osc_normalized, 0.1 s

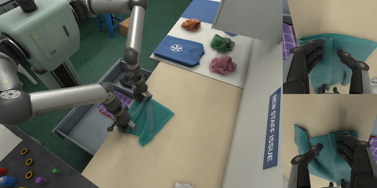R 576 -112 813, 27 2 -96, -96 1 -27, 34, tips 0 -26 145, 23 25 146, 0 25 146, -23 25 147. L 562 93 811, 26 -2 -96, 96 1 26, 33, tips 0 27 145, 23 -24 146, 0 -24 146, -23 -25 146. Base. Camera 832 -357 1592, -32 49 -81, 87 49 -4

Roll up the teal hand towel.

[-0.017, -0.005, 0.000, 0.000, 0.000, 0.000, 0.41, 0.000, 0.000, 0.000, 0.000, 0.000, 0.000, 0.000, 0.000, 0.000, 0.000, 0.000, 0.000, -0.014, -0.001, 0.000, 0.000, 0.000, 0.000, 0.40, 0.000, 0.000, 0.000, 0.000, 0.000, 0.000, 0.000, 0.000, 0.000, 0.000, 0.000, 0.000, 0.000, 0.000, 0.000]
